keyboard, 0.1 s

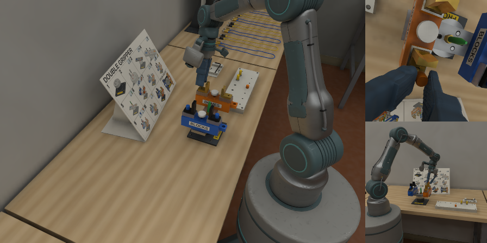R 87 654 953, -10 97 -24, -38 -26 -89, 14. Base. Camera 1695, 2 67 74, 100 -3 0

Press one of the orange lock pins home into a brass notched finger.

> s1 x6
